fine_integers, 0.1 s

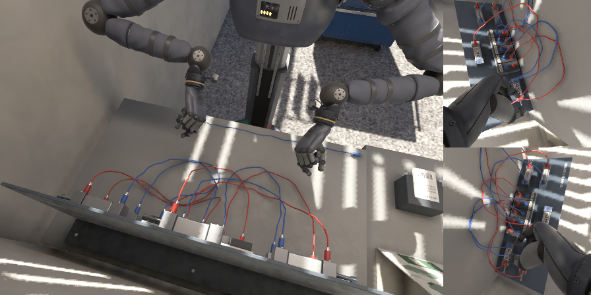R 397 -225 185, 55 -55 -63, 66 75 -7, 10, tips 15 29 124, 15 65 125, 6 43 74, -10 40 66, -22 39 59. L 424 198 159, 60 48 -63, -56 82 10, 11, tips 15 -28 124, 15 -65 125, 6 -44 74, -10 -40 66, -21 -39 59. Base. Camera 780 11 848, -46 -13 -88, -24 97 -1
39689,-22516,18511,7763,21563,-4643,1037,1549,2886,12424,1534,6497,12545,640,4348,7417,-976,4012,6571,-2169,3916,5950,42357,19846,15947,-6216,22076,4210,1128,1467,-2821,12417,1535,-6514,12522,587,-4384,7400,-961,-4022,6578,-2092,-3911,5948,0,0,0

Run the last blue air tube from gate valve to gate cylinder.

36563,-23917,16401,9454,21018,-5273,1001,1575,2903,12399,1440,6500,12546,628,4297,7375,-987,4033,6536,-2151,3917,5954,39069,23132,14352,-7997,21505,4929,1114,1467,-2831,12417,1520,-6485,12518,574,-4395,7422,-958,-3948,6542,-2159,-3918,5908,0,0,1
